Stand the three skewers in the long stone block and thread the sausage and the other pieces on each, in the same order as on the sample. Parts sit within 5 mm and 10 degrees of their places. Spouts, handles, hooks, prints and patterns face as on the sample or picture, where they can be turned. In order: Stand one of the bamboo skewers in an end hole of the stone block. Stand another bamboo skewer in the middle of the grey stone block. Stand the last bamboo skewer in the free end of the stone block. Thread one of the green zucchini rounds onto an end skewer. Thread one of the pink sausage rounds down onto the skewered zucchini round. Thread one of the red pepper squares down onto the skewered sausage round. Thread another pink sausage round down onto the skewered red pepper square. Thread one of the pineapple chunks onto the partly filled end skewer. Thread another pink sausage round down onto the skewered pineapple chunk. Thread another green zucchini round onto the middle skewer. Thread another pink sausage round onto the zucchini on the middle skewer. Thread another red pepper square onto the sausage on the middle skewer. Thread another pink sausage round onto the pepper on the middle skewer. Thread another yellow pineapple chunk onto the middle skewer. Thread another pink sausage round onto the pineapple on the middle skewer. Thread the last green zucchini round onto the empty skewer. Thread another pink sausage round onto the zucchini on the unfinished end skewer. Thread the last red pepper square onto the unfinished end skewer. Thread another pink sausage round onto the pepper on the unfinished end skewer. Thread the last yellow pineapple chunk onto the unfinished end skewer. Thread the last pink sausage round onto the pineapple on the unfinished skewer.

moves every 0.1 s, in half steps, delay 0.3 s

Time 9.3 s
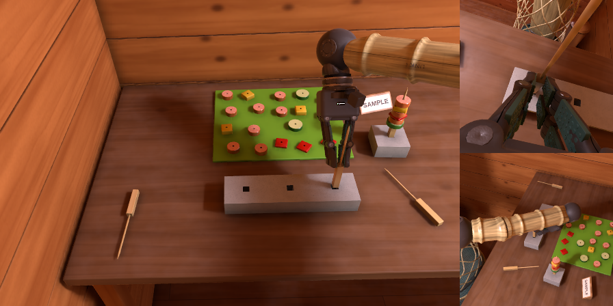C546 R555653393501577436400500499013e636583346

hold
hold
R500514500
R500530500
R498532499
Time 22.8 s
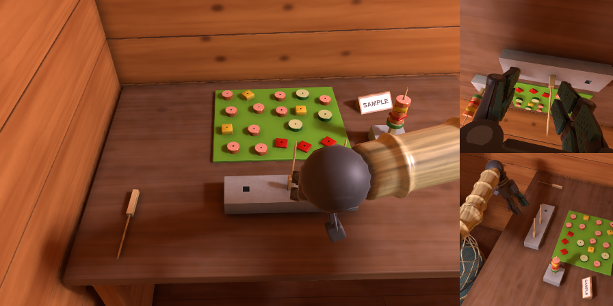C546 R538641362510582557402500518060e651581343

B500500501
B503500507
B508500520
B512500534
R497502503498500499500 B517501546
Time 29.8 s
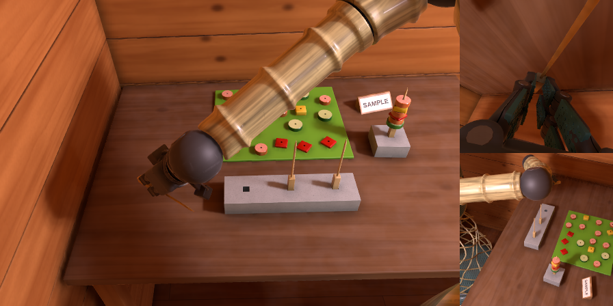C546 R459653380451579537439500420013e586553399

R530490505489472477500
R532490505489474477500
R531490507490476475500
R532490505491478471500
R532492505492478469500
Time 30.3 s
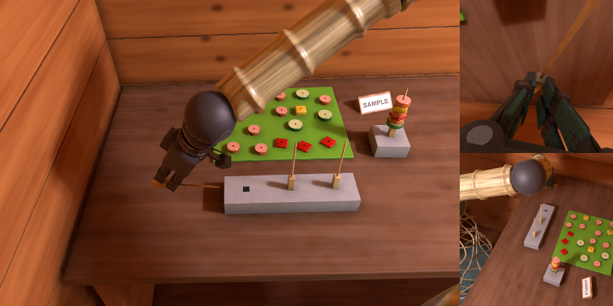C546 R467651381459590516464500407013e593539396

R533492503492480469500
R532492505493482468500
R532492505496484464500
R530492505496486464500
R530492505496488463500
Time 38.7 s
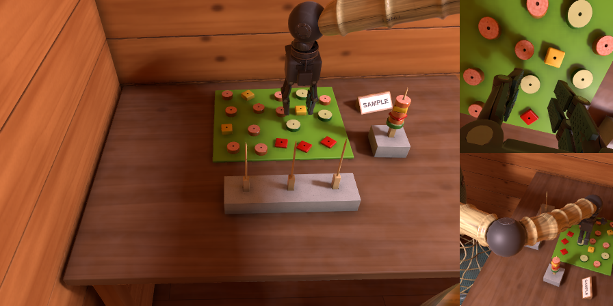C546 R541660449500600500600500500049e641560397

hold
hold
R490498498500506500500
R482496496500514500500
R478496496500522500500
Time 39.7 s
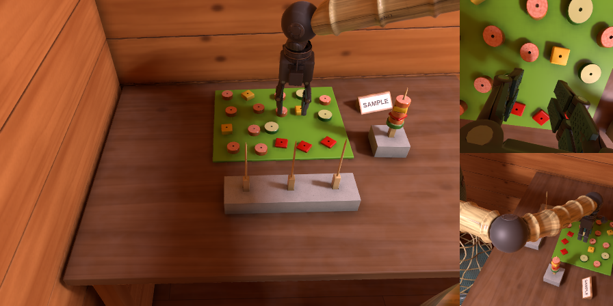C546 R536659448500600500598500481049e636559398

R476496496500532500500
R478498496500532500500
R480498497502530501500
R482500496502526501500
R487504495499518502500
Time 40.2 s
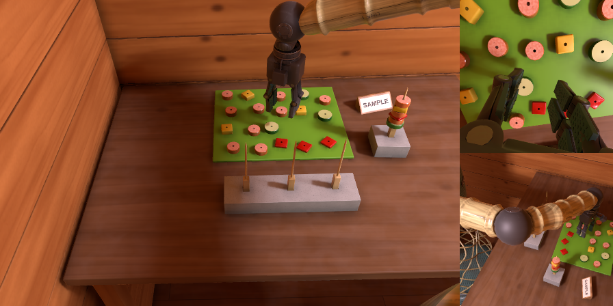C546 R529659447501600500587499451049e630557399

R491510497499510502500
R494508500500504500500
hold
hold
hold
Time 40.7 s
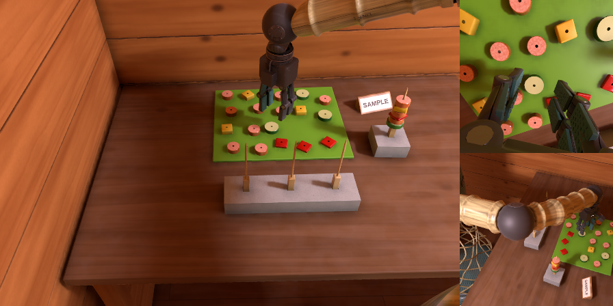C546 R526660446500600500577500436049e627557400

hold
R501518498
R503538499
R503548499
R500546500
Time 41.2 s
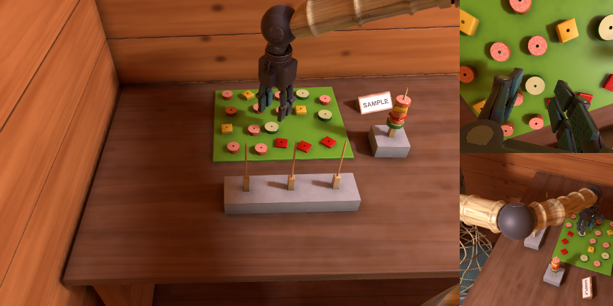C546 R526660446500600500577500436049e626557400

R498536499
R498522499
R500510500
hold
hold
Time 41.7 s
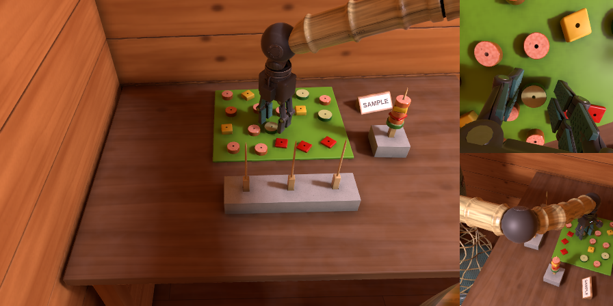C546 R526672446500600500577500436049e625562401

R501498498500500500490
hold
hold
R498500499
R498488499
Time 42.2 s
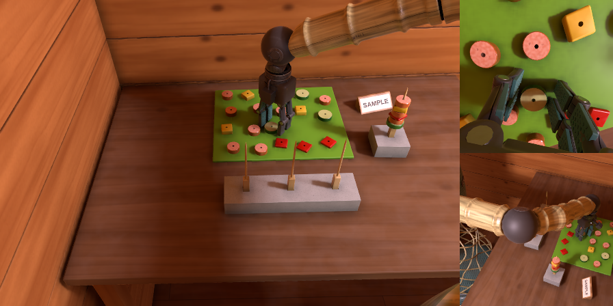C546 R526673446500600500577500436042e625563401

R499466497
R495442485500496500500
R485428465500486500500
R477424445500476500500
R471428432500470500500
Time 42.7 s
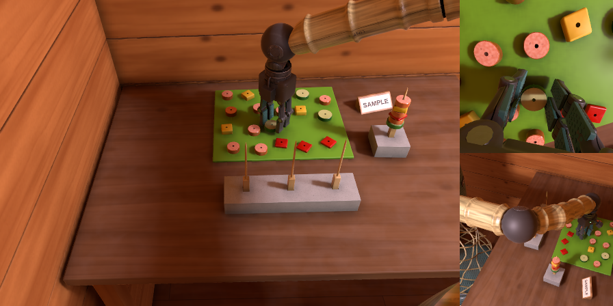C546 R526668446500600500577500437039e626559400

R470432425501468498500
R468434423499466497500
R467436420498466499500
R467438420498466499500
R468438418498466499500
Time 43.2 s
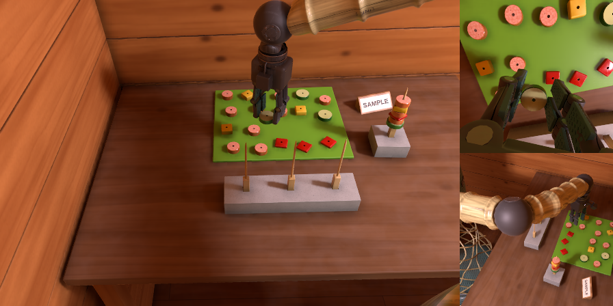C546 R519648429500600501591500458039e627547397

R468440418498466499500
R466446422498468499500
R469454427498474499500
R475468440500482500500
R482484455
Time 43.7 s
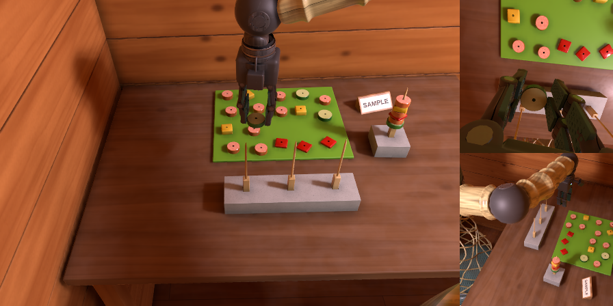C546 R510631407500600501599500490039e624538394

R489496473498498499500
hold
hold
R500500500
hold
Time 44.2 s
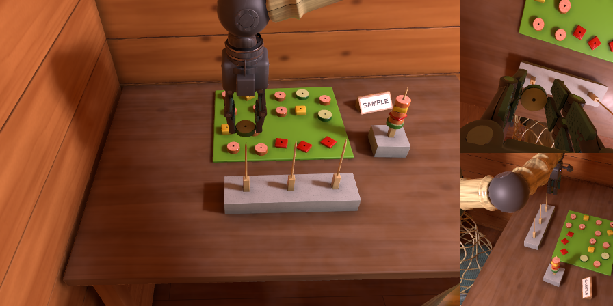C546 R505625395501600501600499501039e620534393

R499500491
R501502479
R501502475
R502504477
R501508485
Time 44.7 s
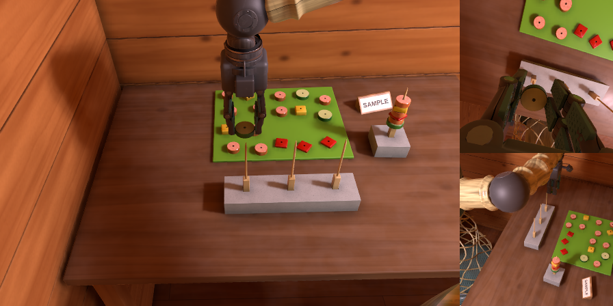C546 R505625393501600500600499501039e620534393

R499510496
R498516499
R500524500
R501524498500500500505
hold
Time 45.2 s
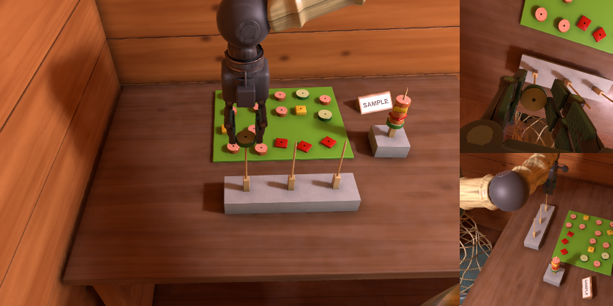C546 R505627390500600500600500501039e620535393

hold
hold
R498486493
R500462483e509488493
R500460481
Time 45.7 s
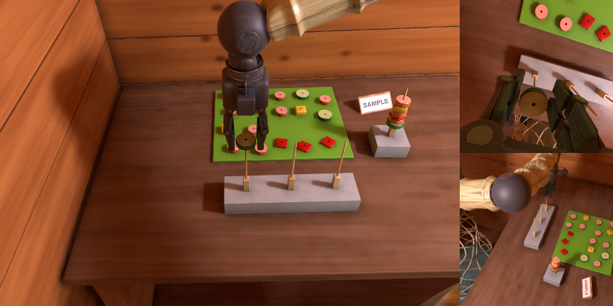C546 R505631389501600500600499501045e619536394

hold
R499498497
R498502499500500500471
R498500499
hold
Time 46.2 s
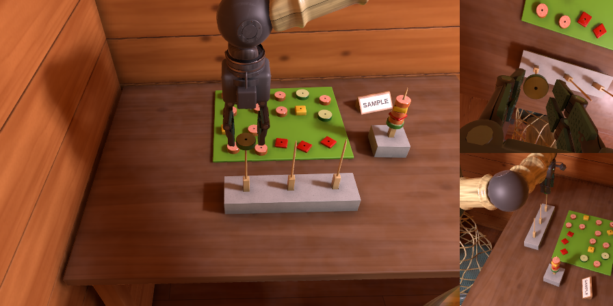C546 R506625386500600500600500501045e621534392

hold
hold
hold
hold
hold
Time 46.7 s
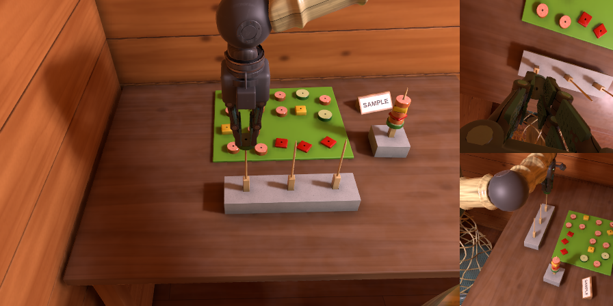C546 R505625386500600500600500501016e620534392

R500526500
R500556500
R500580500
R500596500
R502596501
R502586501
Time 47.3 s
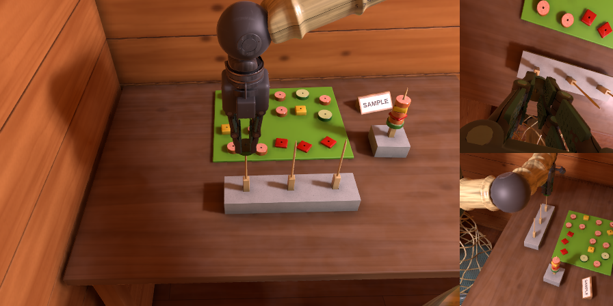C546 R505634386500600501600500501016e618538394

R501562498
R501540498
R501522498
hold
R502506501
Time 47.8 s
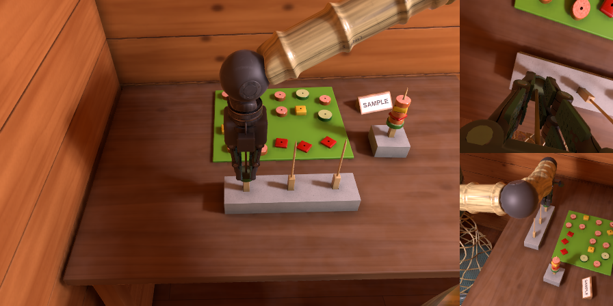C546 R505652386500600500600500501016e615546398

hold
hold
R499498502
R499492508500500500527
R501488528
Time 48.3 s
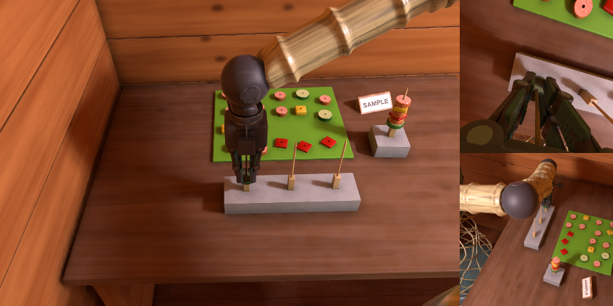C546 R505653386500600500600500501016e615546398

R499486549
R501484558500506500500
R505482557500514500500
R508476548500522500500
R514474539500530500500
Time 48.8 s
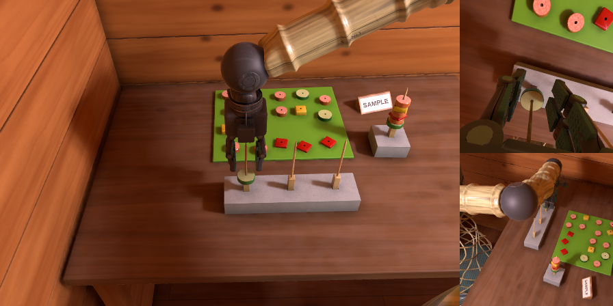C546 R505650396500600500600500499043e617546398

R518482538500534500500
R519494541500536500500
R520504544500536500500
R520510544500536500500
R519514541502536501500
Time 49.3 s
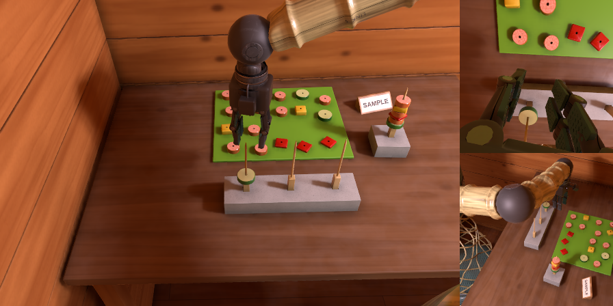C546 R510645408500600500596500471043e621544397

R519518541502536501500
R517524536500534500500
R514530533501534498500
R511534527501532498500
R508536520500528500500
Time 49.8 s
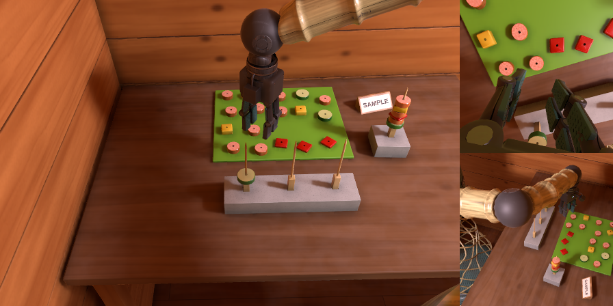C546 R515650420500600500580500440043e624546397

R507534511502518501500
R504528506502508501500
R501516503500504500500
R498506499
hold
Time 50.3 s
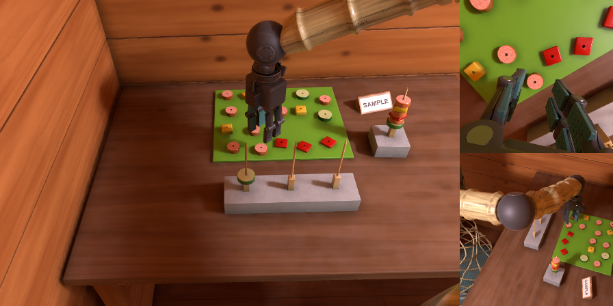C546 R518659425500600500565500424043e623550398

hold
R500518500
R500538500
R500550500
R500546500
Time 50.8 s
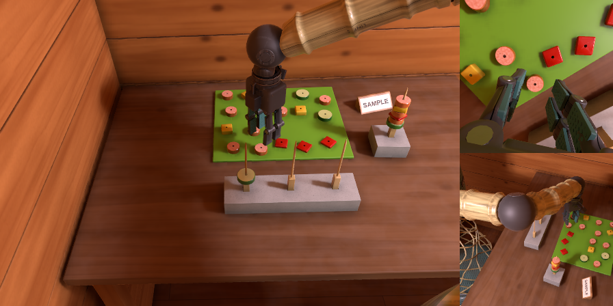C546 R517661425500600500565500424043e622551399

R500534500
R501522498
R501510498
hold
R500500500
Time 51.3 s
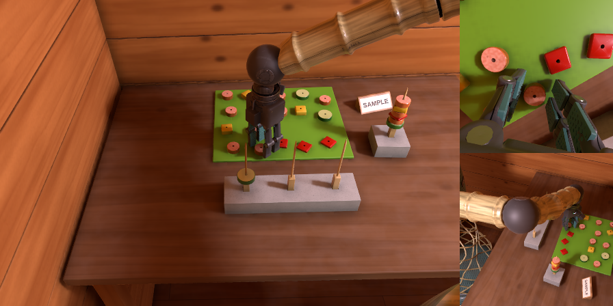C546 R517672425500600500565500424043e620556401

R500500500500500500490
hold
hold
hold
hold
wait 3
